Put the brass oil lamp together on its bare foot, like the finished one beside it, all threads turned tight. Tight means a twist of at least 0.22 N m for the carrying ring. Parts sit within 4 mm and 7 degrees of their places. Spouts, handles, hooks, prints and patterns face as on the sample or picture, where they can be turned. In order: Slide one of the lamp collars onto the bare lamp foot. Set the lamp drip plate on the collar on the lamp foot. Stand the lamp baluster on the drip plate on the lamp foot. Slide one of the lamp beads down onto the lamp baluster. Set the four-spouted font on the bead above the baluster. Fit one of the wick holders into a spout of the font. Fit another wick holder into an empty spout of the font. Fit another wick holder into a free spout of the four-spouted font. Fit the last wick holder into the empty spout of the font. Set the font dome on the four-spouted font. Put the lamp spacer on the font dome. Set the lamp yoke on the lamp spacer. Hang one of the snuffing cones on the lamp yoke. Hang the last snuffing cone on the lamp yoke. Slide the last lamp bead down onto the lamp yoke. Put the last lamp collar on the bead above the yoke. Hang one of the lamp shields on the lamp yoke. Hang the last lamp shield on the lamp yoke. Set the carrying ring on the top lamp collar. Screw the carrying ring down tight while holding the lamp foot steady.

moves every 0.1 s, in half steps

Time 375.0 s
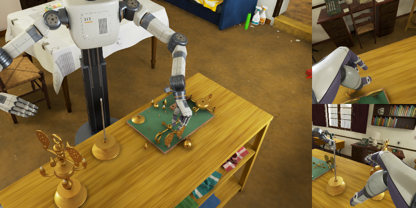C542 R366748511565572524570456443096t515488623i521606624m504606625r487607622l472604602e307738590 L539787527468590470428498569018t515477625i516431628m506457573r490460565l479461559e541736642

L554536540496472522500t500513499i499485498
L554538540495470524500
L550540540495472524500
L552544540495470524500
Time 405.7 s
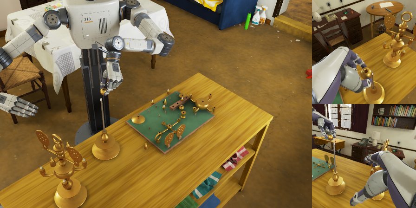C542 R366748511565572524570456443096t515488623i521606624m504606625r487607622l472604602e307738590 L448737530459588478452500588016t515476624i515433625m506455563r490458556l478458551e519722613

L477506471
L493504489
hold
hold
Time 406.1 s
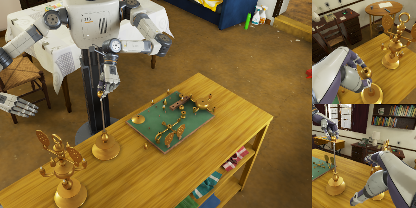C542 R366748511565573524570456443096t515488623i521606624m504606625r487607622l472604602e307738590 L446738527459588478452500588016t515476624i515433625m506455563r490458556l478458551e515721611

hold
L498506498
L498510498
L500514498
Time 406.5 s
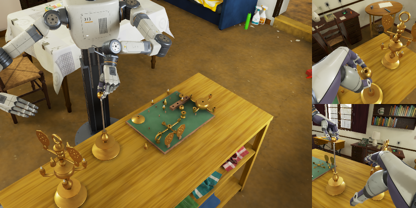C542 R366748511565572524570456443096t515488623i521606624m504606625r487607622l472604602e307738590 L446739527459588478452500588016t515476624i515433625m506455563r490458556l478458551e515722611

L502514500t502489498r500499500
L502516500
L500520500
L500536500
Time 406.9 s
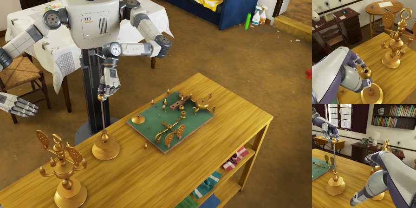C542 R366748511565572524570456443096t515488623i521606624m504606625r487607622l472604602e307738590 L446743527459588478452500588016t516476624i515433625m506455563r490457556l478458550e515724612

L500556500
L500578500
L500590500e500544514
L500598502e500546516
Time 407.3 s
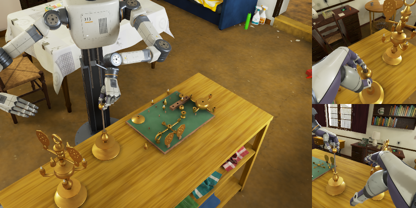C542 R366748511565572524570456443096t515488623i521606624m504606625r487607622l472604602e307738590 L446759527459588478452500588017t516476624i515433625m506455563r490457556l478458550e515732614

L500598502e498546518
L500598500e494548517
L500596500e492546517
L500598500e490544517
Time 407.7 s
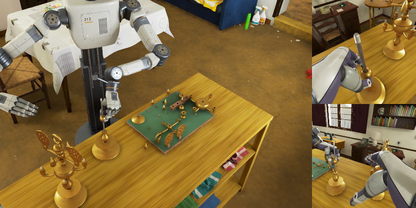C542 R366748511565572524570456443096t515488623i521606624m504606625r487607622l472604602e307738590 L446779527459588478452500588017t516476624i515433625m506455563r490457556l478458550e514741617

L500592500e486542517
L500580500e487536513
L498562502e489528511
L500540502e491518505
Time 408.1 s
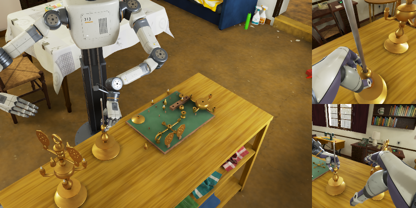C542 R366748511565572524570456443096t515488623i521606624m504606625r487607622l472604602e307738590 L446794527459588478452500588017t516476624i515433625m506455563r490457556l478458550e512748620

L500526500e496510504
hold
L500502500
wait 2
Lt500494499i500505499
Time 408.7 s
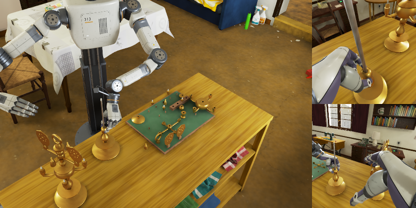C542 R366748511565572524570456443096t515488623i521606624m504606625r487607622l472604602e307738590 L446796527459588478452500588017t516476624i515433625m506455563r490457556l478458550e511750620

L500498500t499500500i500501500
Lt500502500i500498500
Lt500504500i500496500
Lt500506500i500492500m500501503r500501502l500501501
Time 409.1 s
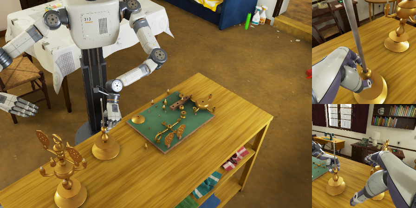C542 R366748511565572524570456443096t515488623i521606624m504606625r487607622l472604602e307738590 L446796527459588478452500588020t516478624i515431625m506455563r490457556l478458550e511750620

Lt500504500m500501506r501503503l501503503
Li500496500m500500506r500501505l501501504
Lm500500506r500501504l501501506
L508494505t500510500i500490500m500500505
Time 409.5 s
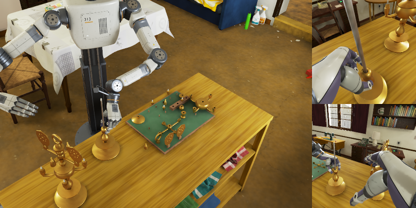C542 R366748511565572524570456443096t515488623i521606624m504606625r487607622l472604602e307738590 L446796527459588478452500588027t515482624i515424625m506456570r490459561l478460555e511750620

L523482513t499522500i500478500r500500502l500501504
L546470525502498500500t500525499i500475499m500500502r500500502l500500502
L568468540502496500500r500500502
L585478552502494500500t500508499r500500502l501500501e575486553
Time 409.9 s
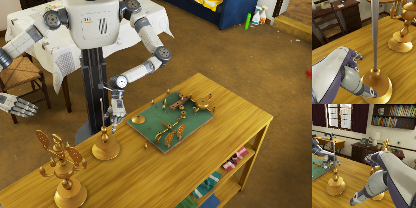C542 R366748511565572524570456443096t515488623i521606624m504606625r487607622l472604602e307738590 L454791531459588477451499587065t515507624i515397625m506456574r490459563l478461559e519748625

L592498558502490500500r500500502e573492564
L594510561502488498500t500501500r500500502e569494570
L592518562502488498500e560498573
L592516562502488498500e558494577
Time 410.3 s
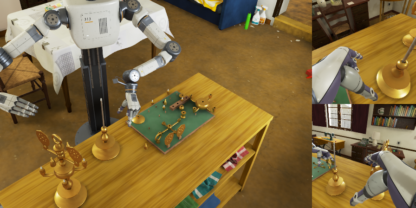C542 R366748511565572524570456443096t515488623i521606624m504606625r487607622l472604602e307738590 L472792543462589475444499583069t515510624i515397624m506456574r490459566l479461560e533747638

L592516562502488498500e554492578
L592516562502486498500e550486578
L594518563502486498500e548484580
L592516560502488498500e542480579
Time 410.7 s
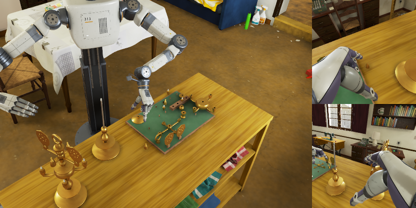C542 R366748511565572524570456443096t515488623i521606624m504606625r487607622l472604602e307738590 L488795554465590473438499578069t515510624i515397624m506456574r490459566l479461560e543744654

L594516561502488498500e537478581
L592514560502488498500e533472580
L594516563502486498500e529470580
L594516563502486498500e526468577
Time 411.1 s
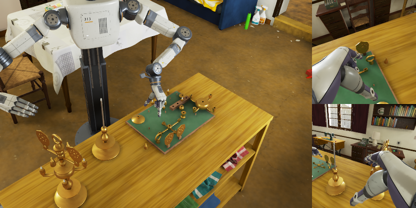C542 R366748511565572524570456443096t515488623i521606624m504606625r487607622l472604602e307738590 L510798568469590471430499572069t515510624i515397624m506456574r490459566l479461560e550739670

L592516562502486498500e522466575
L594516561502488498500
L594516561502488498500
L594516561502488498500
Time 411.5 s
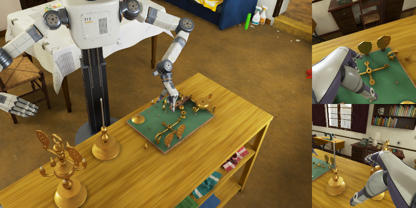C542 R366748511565572524570456443096t515488623i521606624m504606625r487607622l472604602e307738590 L528801581472591470424499565069t515510624i515397624m506456574r490459566l479461560e553732685

L594516563502486498500
L594516563502486498500
L592516562502486498500
L592516560502488498500
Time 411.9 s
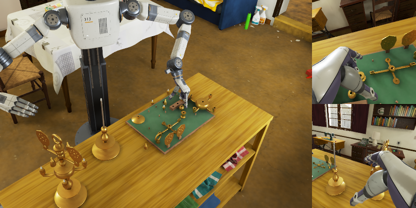C542 R366748511565572524570456443096t515488623i521606624m504606625r487607622l472604602e307738590 L547804593476592469418498558069t515510624i515397624m506456574r490459566l479461560e554725696

L592516560502488498500
L594514561502486498500
L594516563502486498500
L594516563500486496500
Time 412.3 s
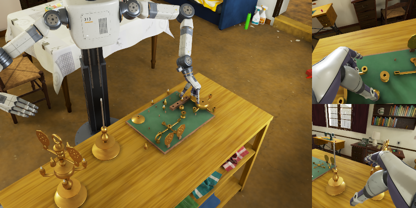C542 R366748511565572524570456443096t515488623i521606624m504606625r487607622l472604602e307738590 L565807605480592468414499550069t515510624i515397624m506456574r490459566l479461560e554719704

L594516563502486496500
L588522558502488498500
L581530549502488498500
L561540535502490498500
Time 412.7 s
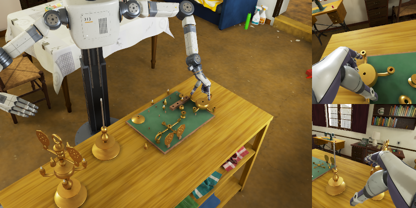C542 R366748511565572524570456443096t515488623i521606624m504606625r487607622l472604602e307738590 L583812617484593467410500543069t515510624i515397624m506456574r490459566l479461560e553717707

L531542511
L508534497500498500500
hold
hold
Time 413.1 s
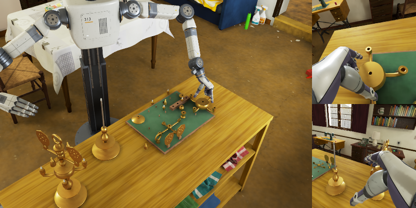C542 R366748511565572524570456443096t515488623i521606624m504606625r487607622l472604602e307738590 L588819618485593467409499540069t515510624i515397624m506456574r490459566l479461560e553721705

L500498500
hold
L500502498
L499516494e501506488
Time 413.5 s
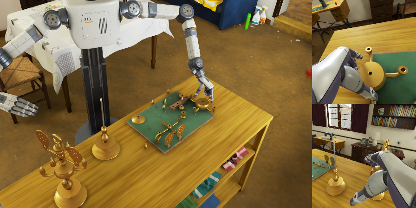C542 R366748511565572524570456443096t515488623i521606624m504606625r487607622l472604602e307738590 L588818618485593467408500540069t515510624i515397624m506456574r490459566l479461560e553721704

L497530490
L495534487
L495532491
L496518496
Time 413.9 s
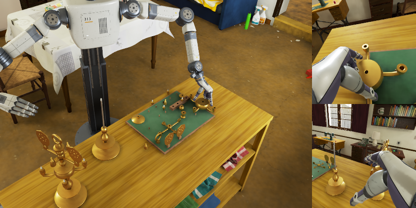C542 R366748511565572524570456443096t515488623i521606624m504606625r487607622l472604602e307738590 L587824616485593467409500540069t515510624i515397624m506456574r490459566l479461560e553725701

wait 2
L500500500
hold
Lt500495501i500505501
hold
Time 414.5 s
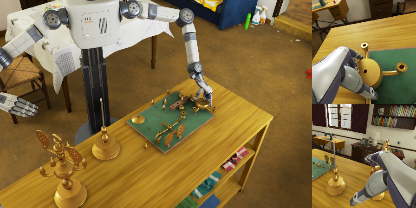C542 R366748511565572524570456443096t515488623i521606624m504606625r487607622l472604602e307738590 L587825616485593467408500540064t515507624i515400625m506456574r490459566l479461560e553725701

Lt500494500i500506500
Lt500496500i500505500
Lt500496500i500505500
Lt500499500i500501500
Lt500488501i501511501m500500499r500500499l500500499
Lt500477501i501523501m500500497r500500497l500500497
Lt501468500i502531499
